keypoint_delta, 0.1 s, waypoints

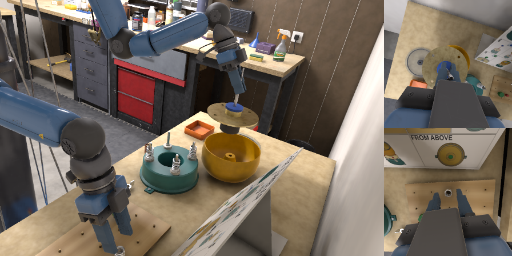R -92 492 418, 31 94 -14, -41 0 -91, 42. L 186 293 846, 44 87 -23, -45 0 -89, 10. Camera 572, 6 47 88, 99 -12 0

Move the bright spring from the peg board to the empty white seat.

R500520500500500500500500500 L499497501505500508496500491
